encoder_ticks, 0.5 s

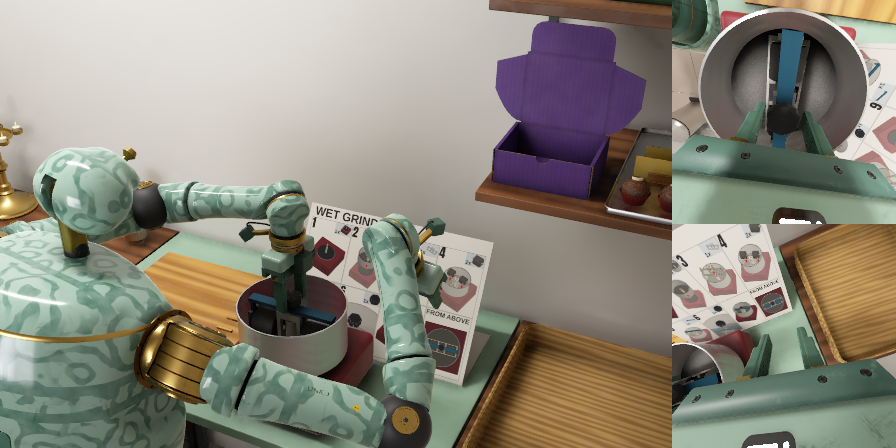R joints 58 63 -17 118 107 -124 -103, 529 -384 289, 57 -1 -82, -3 -100 0, 36. L joints 102 -10 -80 68 -135 122 128, 478 -118 215, 0 -1 -100, 100 2 0, 50. Torso joints 252. Base. Camera -576 -970 1133, 71 50 -49, 57 -82 -2
2713,2762,1849,3391,3266,642,881,36,3210,1930,1134,2826,512,3440,3499,50,252,0,0,2048

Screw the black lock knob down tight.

2711,2762,1850,3391,3264,643,880,36,3150,1913,1217,2819,349,3550,4005,50,253,0,0,2048
